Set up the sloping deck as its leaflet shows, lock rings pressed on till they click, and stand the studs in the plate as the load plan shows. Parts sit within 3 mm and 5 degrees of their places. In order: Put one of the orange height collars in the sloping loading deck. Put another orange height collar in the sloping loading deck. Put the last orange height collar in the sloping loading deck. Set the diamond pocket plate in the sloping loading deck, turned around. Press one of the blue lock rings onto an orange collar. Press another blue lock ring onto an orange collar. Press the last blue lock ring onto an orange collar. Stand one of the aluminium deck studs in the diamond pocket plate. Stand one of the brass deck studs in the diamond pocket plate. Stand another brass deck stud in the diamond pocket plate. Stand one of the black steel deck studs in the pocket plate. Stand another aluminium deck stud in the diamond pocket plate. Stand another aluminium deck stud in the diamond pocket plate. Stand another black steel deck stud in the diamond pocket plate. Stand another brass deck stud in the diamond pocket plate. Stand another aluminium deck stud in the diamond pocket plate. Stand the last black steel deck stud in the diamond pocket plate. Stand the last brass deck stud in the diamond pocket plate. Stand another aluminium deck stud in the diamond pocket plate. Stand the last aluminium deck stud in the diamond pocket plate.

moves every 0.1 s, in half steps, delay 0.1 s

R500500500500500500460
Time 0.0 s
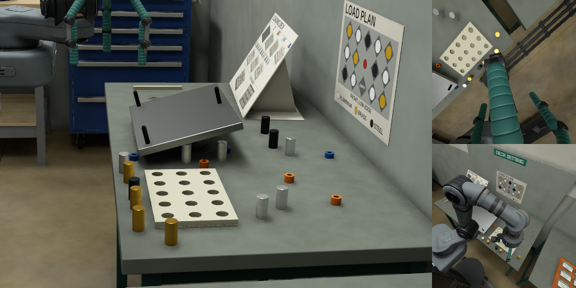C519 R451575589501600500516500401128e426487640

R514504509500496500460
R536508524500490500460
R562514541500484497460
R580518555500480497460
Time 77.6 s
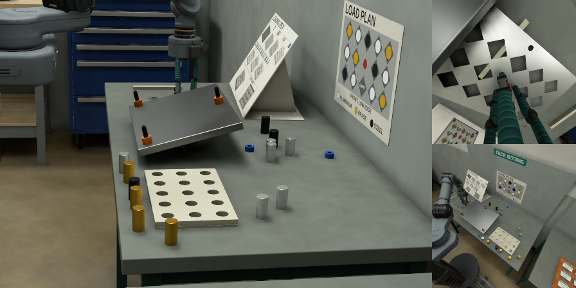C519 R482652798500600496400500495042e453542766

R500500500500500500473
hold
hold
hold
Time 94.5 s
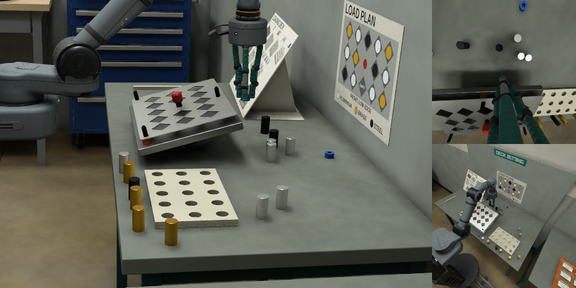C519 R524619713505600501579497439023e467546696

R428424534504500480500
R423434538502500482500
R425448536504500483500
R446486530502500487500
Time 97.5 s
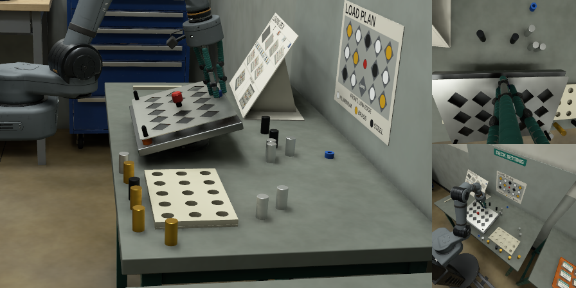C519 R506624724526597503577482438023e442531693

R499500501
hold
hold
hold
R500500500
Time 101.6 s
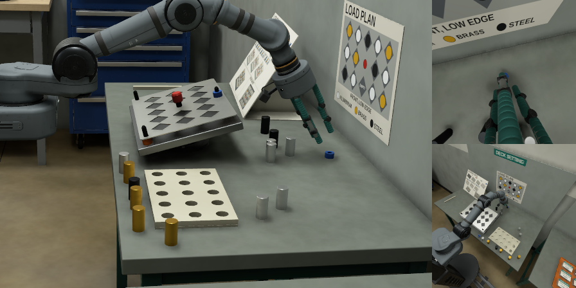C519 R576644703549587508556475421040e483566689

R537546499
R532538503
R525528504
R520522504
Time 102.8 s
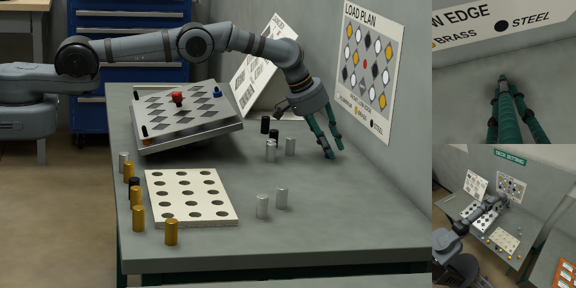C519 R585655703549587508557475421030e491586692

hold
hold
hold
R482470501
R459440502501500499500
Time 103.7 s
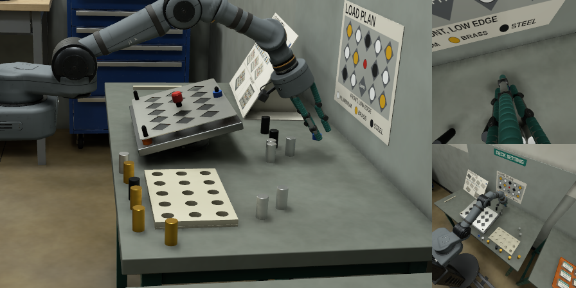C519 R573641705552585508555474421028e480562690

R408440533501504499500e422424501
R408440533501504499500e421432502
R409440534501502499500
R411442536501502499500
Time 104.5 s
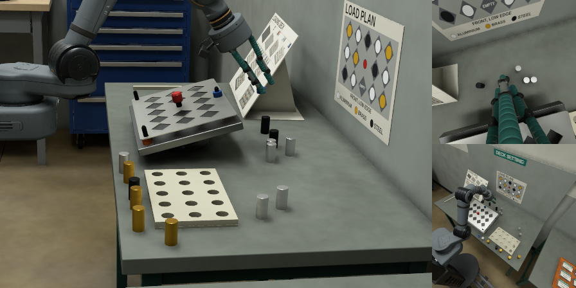C519 R535615720557582508550473418028e444532690

R401460539500504497500
R399466541500504497500
R398474539500504497500
R396480541500504497500
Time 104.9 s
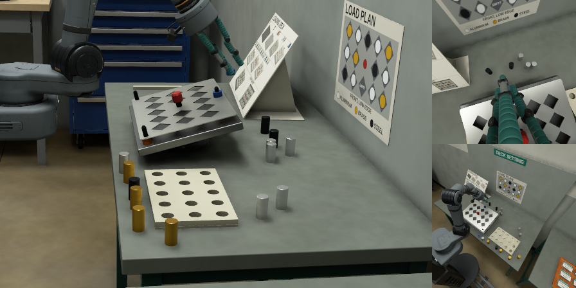C519 R513606728561579508547472416028e426527688

R395488542500504497500
R392496542500504497500e477502481
R392502542502506496500e502502485
R395508539502506496500e517500501
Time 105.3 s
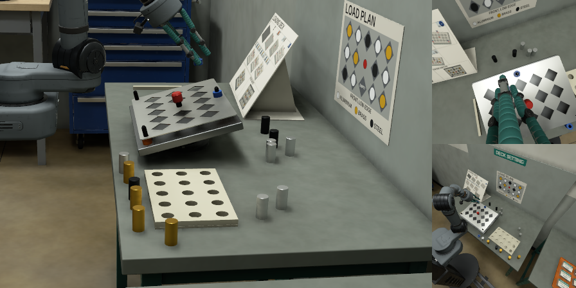C519 R491604736564576508544471415028e416527684

R395514542502504496500e523498522
R395518542500504497500e521496543
R395518542500504497500e510496564
R392520542501504499500
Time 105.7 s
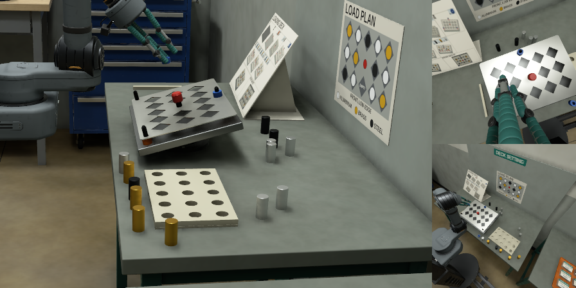C519 R468606744568573507540471413028e419526687

R395522542502504496500
R401528539502506496500
R436542531
R478554517
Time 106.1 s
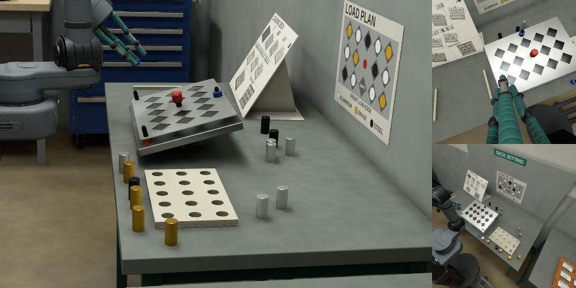C519 R447611753570571506537471412028e415526704

R507554507
R514542503
R510524502
hold
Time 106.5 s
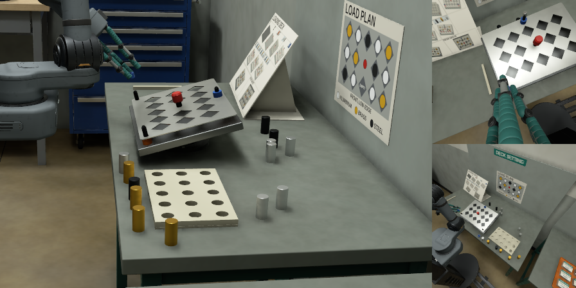C519 R446621755571571505536471411028e411528714

hold
hold
hold
R506518500499500499500e494510508
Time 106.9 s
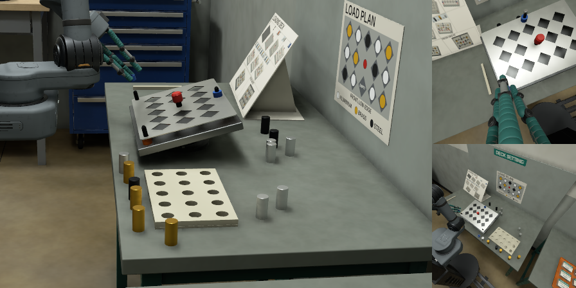C519 R446622755570571506536471411028e411528714

R510536499e489518518
R509534498
R506524500
R504518502
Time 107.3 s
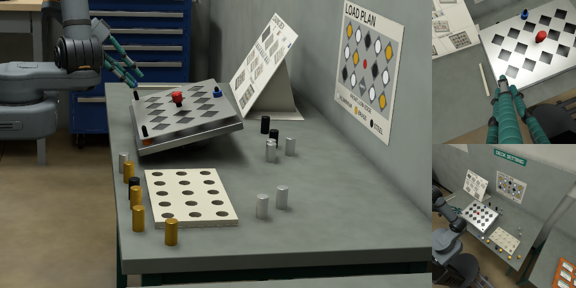C519 R448627755571570505536470411028e409531718

R506518500
R506520500
R506522500
R506524500
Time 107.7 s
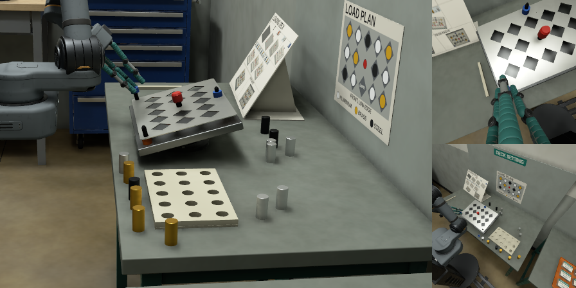C519 R449631755571570505536470411028e409532720

R506526500
R506522500
R503516500e500512500
R501512499
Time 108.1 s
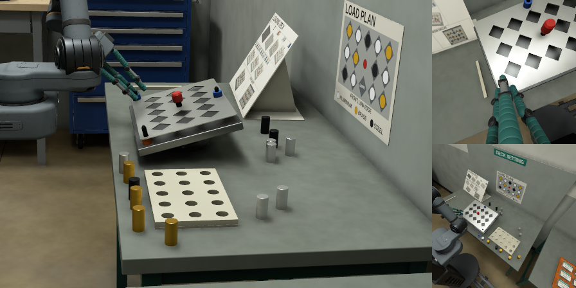C519 R450636756571570505536470411029e408534724

hold
hold
R500504500
R499498499
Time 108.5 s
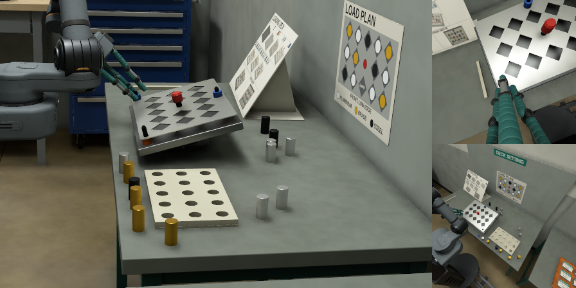C519 R450636756572570506536471411028e407535723

R499496499
hold
hold
R499500499500500500500
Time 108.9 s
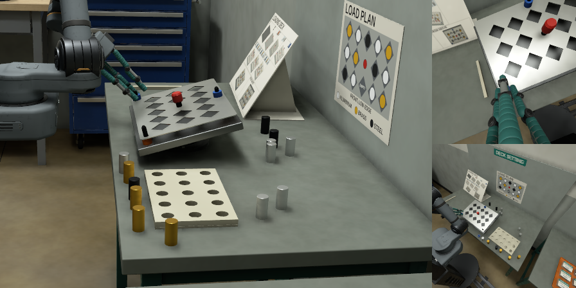C519 R450636756571570506536471412028e408535722

hold
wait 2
R500500500500500500500
hold
hold
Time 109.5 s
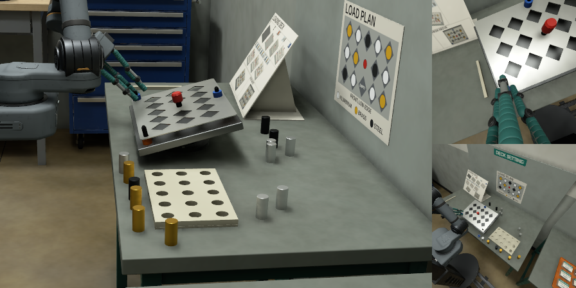C519 R450636756571570506536471411028e408535722

hold
R500500500500500500514
R500500500500500500509
hold
hold
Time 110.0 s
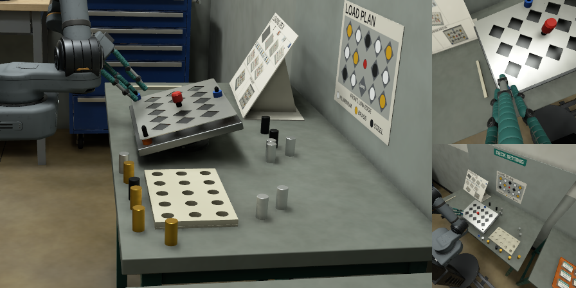C519 R450636756571570506536471411036e408535722

hold
hold
R485466498
R469438493499502501503
R467440470501508507500
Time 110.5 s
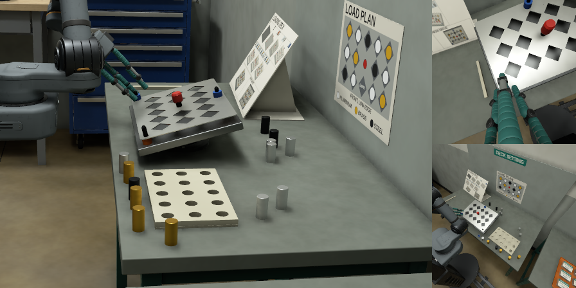C519 R449634756571570506536471411038e408534720

R480460445504516513500
R494484422505522520500
R501504409506526524500
R504512407507528526500
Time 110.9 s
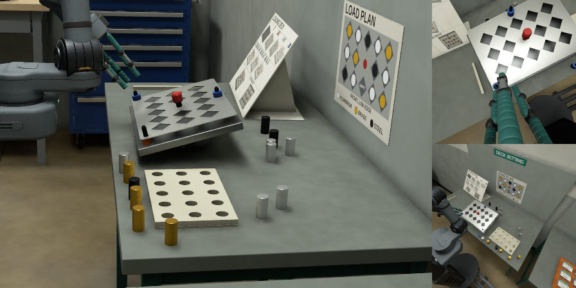C519 R444625745564577502530477408041e413528705

R504512407509528527500e519494396
R506512405509528527500e505498390
R503512402507526526500e492498393
R503512405507526526500e481498399
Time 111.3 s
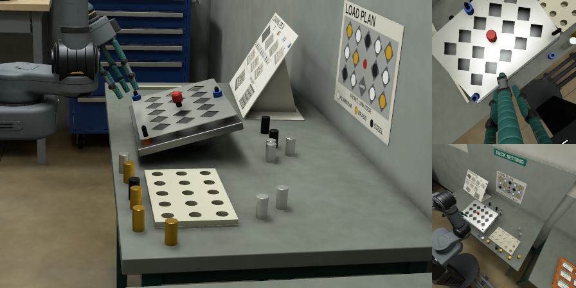C519 R445627725548588496515487402041e418526684

R504512410509526527500e467500408
R504510407509526527500e460500420
R504510404507528526500e453500437
R504510407507528526500e454502455
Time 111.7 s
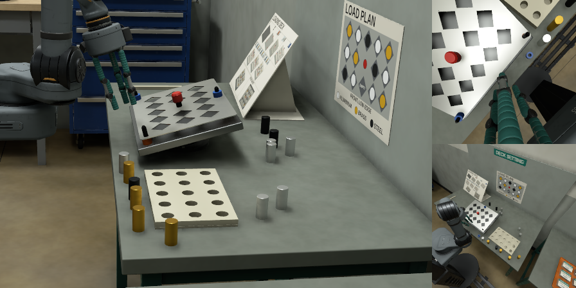C519 R446630705529596494498495400041e412526664

R506510408507526526500e463502469
R506510408507524526500
R504514412506524524500
R502526434505518517500
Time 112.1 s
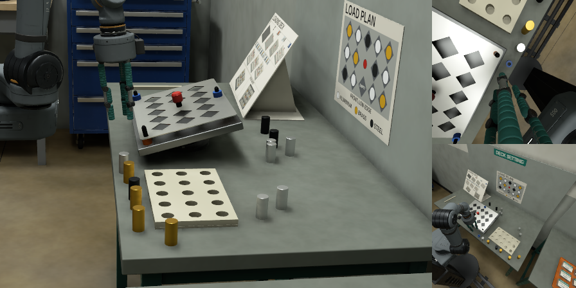C519 R446632686509600497479499402041e404526656

R500538459501510510500
R499542482498504504500
R500538494
R500522500
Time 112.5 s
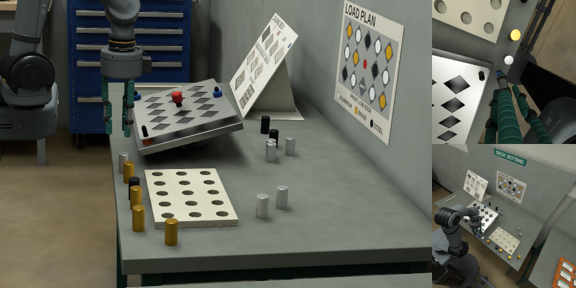C519 R447639676499600500470499405041e409527657

hold
hold
hold
hold
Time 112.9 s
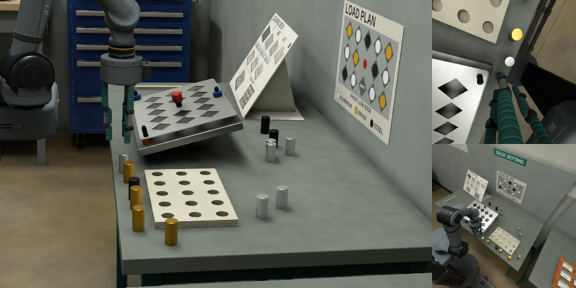C519 R447642676499600499470499405041e410528658

R498528504501500499500e511512509
R495554507e522522518
R496560504501500499500e526524520
R500550503
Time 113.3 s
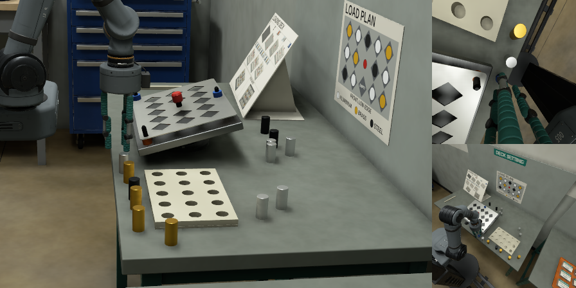C519 R446649677499600499470499405041e413530660

R500540500
R499530501
R499516501
R499506499
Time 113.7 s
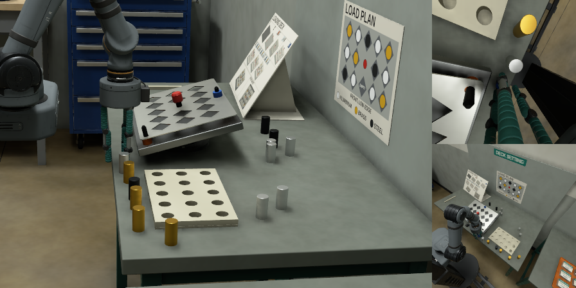C519 R446657677500600500470500405041e418534663

hold
R500500500501500501474
hold
hold
